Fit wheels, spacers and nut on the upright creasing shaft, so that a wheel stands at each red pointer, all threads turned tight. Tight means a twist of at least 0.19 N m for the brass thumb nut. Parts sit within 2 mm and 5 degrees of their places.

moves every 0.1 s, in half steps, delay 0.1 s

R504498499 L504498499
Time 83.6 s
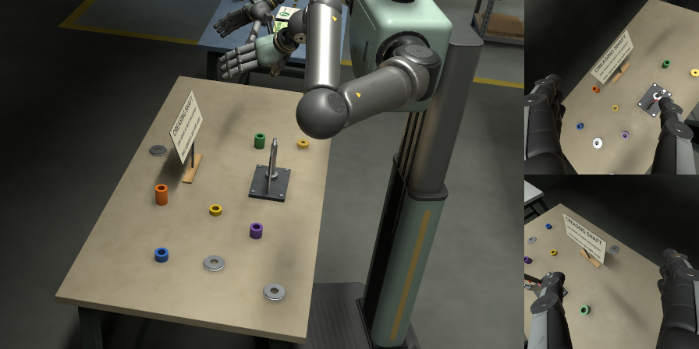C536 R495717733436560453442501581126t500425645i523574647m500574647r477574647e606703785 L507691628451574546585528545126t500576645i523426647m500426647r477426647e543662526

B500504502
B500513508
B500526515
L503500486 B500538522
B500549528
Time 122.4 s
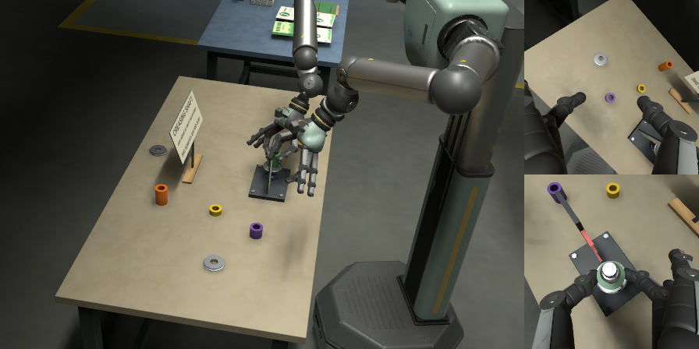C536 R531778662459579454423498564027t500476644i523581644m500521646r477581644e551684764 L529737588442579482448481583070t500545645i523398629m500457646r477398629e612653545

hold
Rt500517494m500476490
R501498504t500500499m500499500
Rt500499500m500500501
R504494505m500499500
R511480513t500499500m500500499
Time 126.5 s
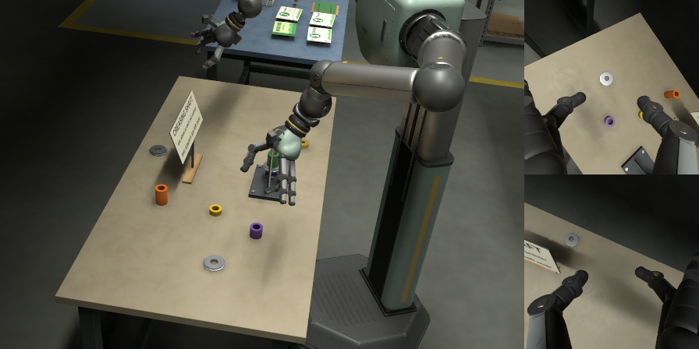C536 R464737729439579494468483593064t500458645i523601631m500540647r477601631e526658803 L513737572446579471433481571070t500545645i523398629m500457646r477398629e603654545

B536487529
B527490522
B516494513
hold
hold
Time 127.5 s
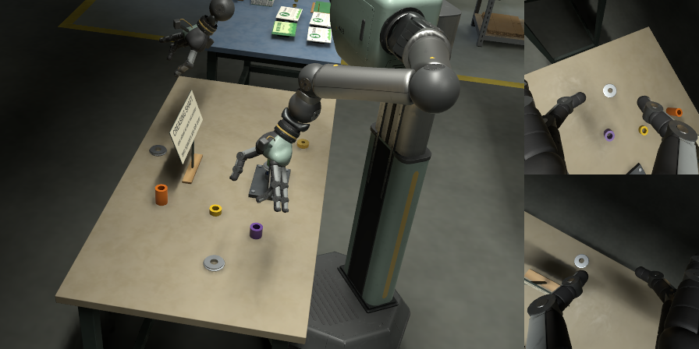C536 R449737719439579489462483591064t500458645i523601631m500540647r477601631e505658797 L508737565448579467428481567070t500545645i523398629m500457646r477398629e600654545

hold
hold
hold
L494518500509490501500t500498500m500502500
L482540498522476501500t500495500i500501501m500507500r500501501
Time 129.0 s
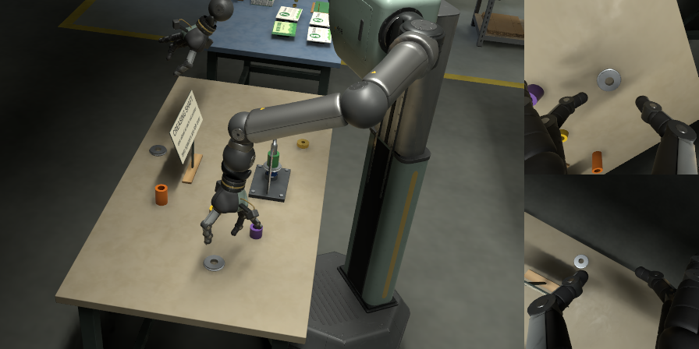C536 R449736719439578489462483591064t500458645i523601631m500540647r477601631e505658797 L493780565491599493433489427065t500542645i523397629m500460646r477397629e565674557

L493570498514440486500
L497550499507460491500
L501524497502482495500
L504506499502496499500
hold
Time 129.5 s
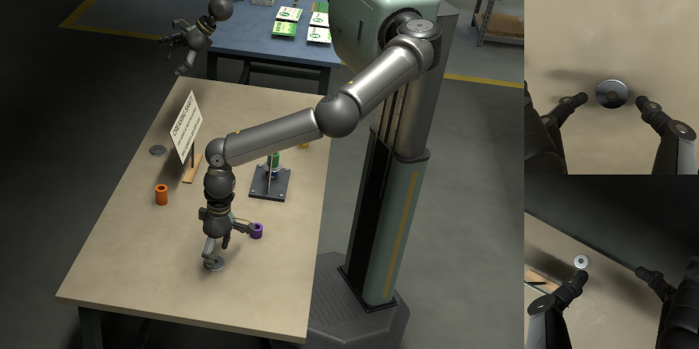C536 R449736719439578489462483591064t500458645i523601631m500540647r477601631e505658797 L492792565500600500459500409065t500542645i523397629m500460646r477397629e558684564

hold
hold
hold
L499498498
hold
L502498499
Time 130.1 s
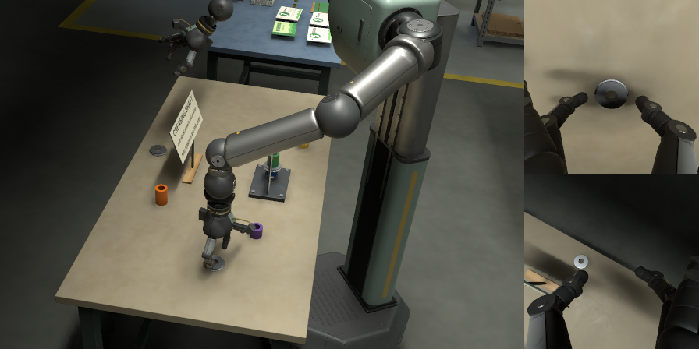C536 R449736719439578489462483591064t500458645i523601631m500540647r477601631e505658797 L492792564500600500459500409065t500542645i523397629m500460646r477397629e557684564

hold
hold
L498516505
L493534509
L495538508
L499530503
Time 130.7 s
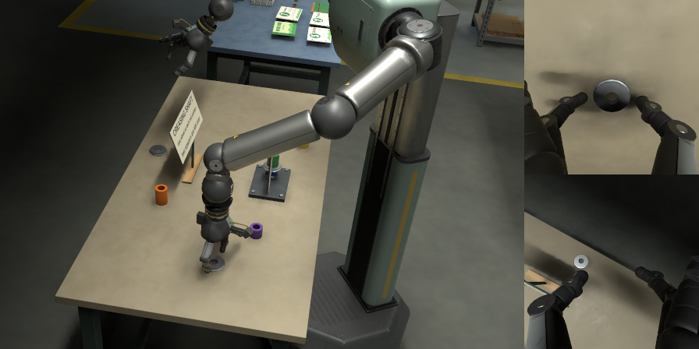C536 R449736719439578489462483591064t500458645i523601631m500540647r477601631e505658797 L490798566500600500459500409065t500542645i523397629m500460646r477397629e555688568

L502516499
hold
Lt500501501
Lm500499501
Lt500498501m500502501
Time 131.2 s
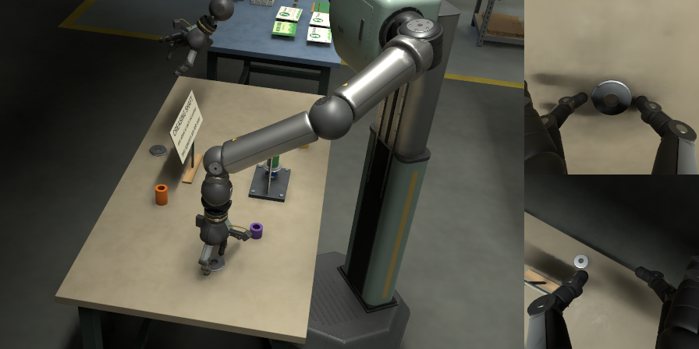C536 R449736719439578489462483591064t500458645i523601631m500540647r477601631e505658797 L490799566500600499459499409064t500541645i523397629m500459646r477397629e554689568

L504506500t500495500m500506500
L504502500500500500500t500492500m500509500
L504500500t500488500m500512500
Lt500488500m500512500
L504502500t500495500m500500501
Lt500496499i500502502m500508499r500502502
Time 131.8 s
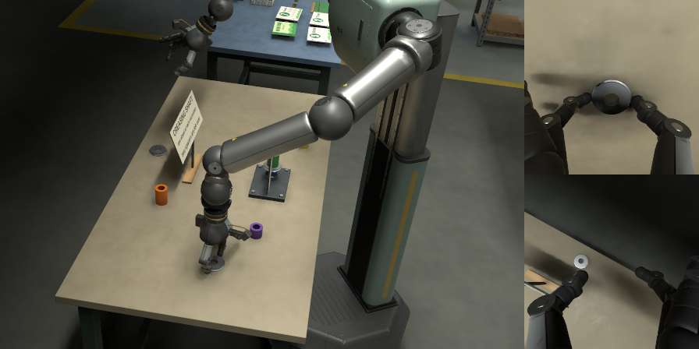C536 R449737719439578489462483591064t500458645i523601631m500540647r477601631e505658797 L490798566499600499459499409052t500535645i523397629m500465647r477397629e555688568

L505504502t500491497i500506505m500517496r500506505
Lt500486497i500506505m500523494r500506505
L504502500t500486497i500506505r500506505
Lt500485497i500506505m500522495r500506505
L504498500i500506505r500506505
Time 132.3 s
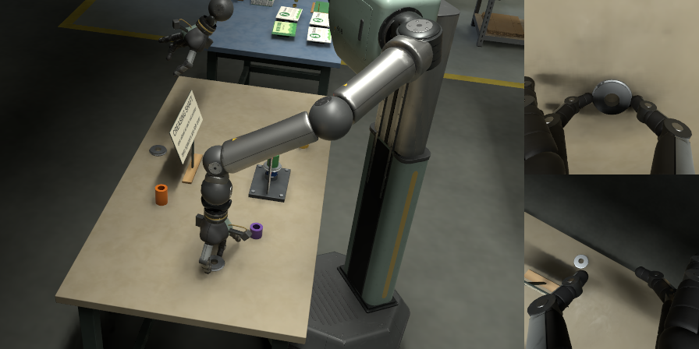C536 R449736719439578489462483591064t500458645i523601631m500540647r477601631e505658797 L490798566499600499459499409050t500535645i523404634m500467646r477404634e555688568

L504494500i500507505r500507505
L504482499
L502466499502498499500
L504450505502494499500i500503502r500503502
L508438516500490500500
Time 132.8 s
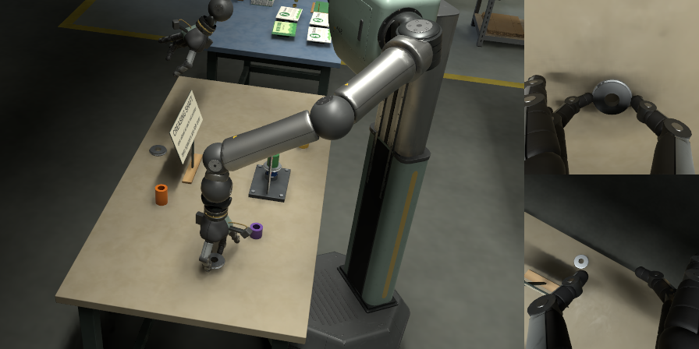C536 R449736719439578489462483591064t500458645i523601631m500540647r477601631e505658797 L490794566500600500460500408050t500535645i523411640m500467646r477411640e556685566

L516428539500480500500e511460479
L525422561502470499500
L533428577499466498500
L536438587499462498500
L538446592502458499500e497470497
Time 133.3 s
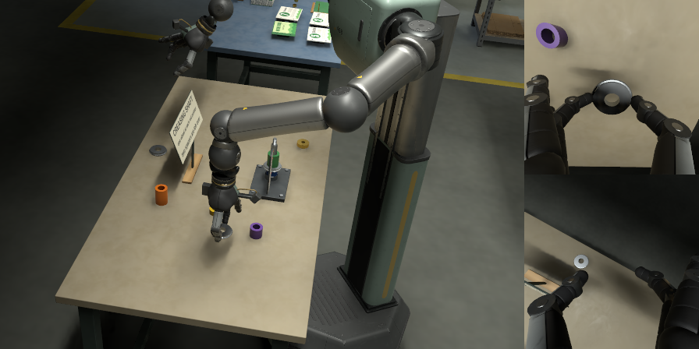C536 R449736719439578489462483591064t500458645i523601631m500540647r477601631e505658797 L496775581500600500483500401050t500535645i523413641m500467646r477413641e562676560

L539452594502456499500e489452504
L538456599501456497500e476444515
L541460600501454497500e472446523
L540464598499452498500e469452526
L544466597499452498500e467466531
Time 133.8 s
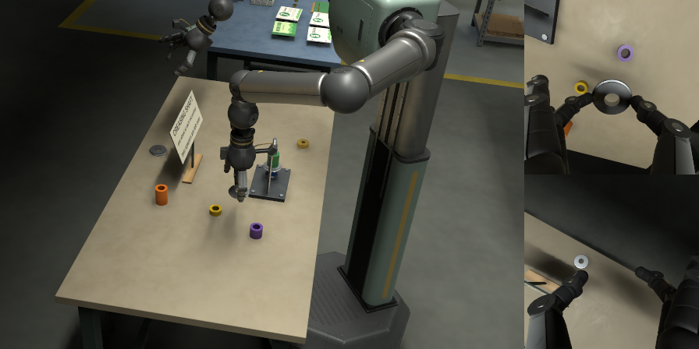C536 R449737719439579489462483591064t500458645i523601631m500540647r477601631e505658797 L506764607500600500525500403050t500535645i523413641m500467646r477413641e557663563

L540466598501454497500e463476537
L541470600501456497500e460470542
L543472599502458499500e458476549
L543474599500460500500e457472556
L541478600500464500500e453472564
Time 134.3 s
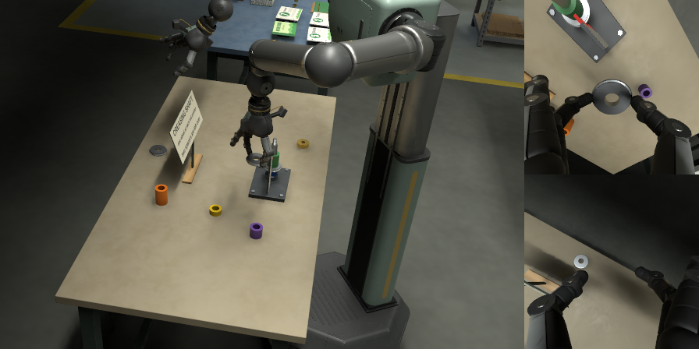C536 R449736719439578489462483591064t500458645i523601631m500540647r477601631e505658797 L517756634500600500562500421050t500535645i523413641m500467646r477413641e546655576

L540486592501468497500e456486567
L531496572501476497500
L520506544500486500500
L511506519
L506502504502498499500
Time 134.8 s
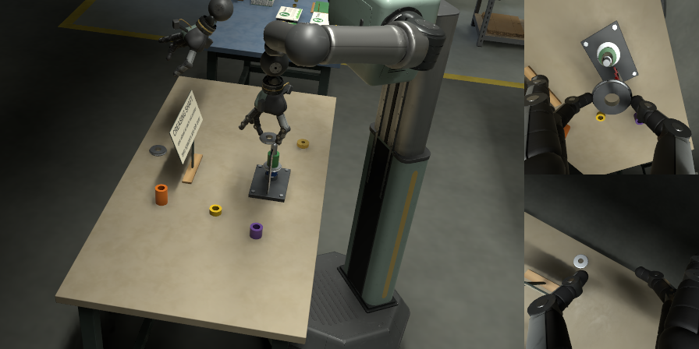C536 R449737719439579489462483591064t500458645i523601631m500540647r477601631e505658797 L524755653500600499577499437050t500535645i523413641m500467646r477413641e538654588

hold
hold
hold
hold
L504498500
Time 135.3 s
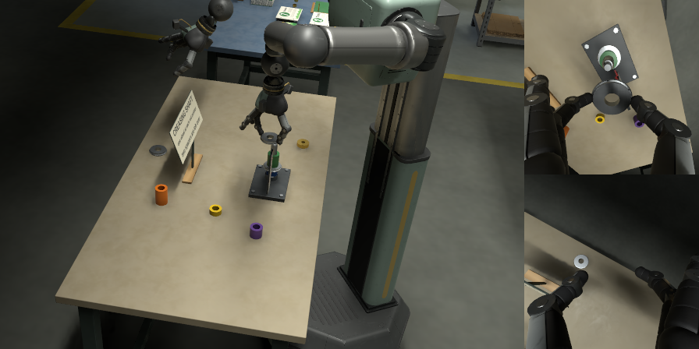C536 R449736719439578489462483591064t500458645i523601631m500540647r477601631e505658797 L524755654501600500578500437050t500535645i523413641m500467646r477413641e538654588

hold
hold
hold
L514502520
L522506541
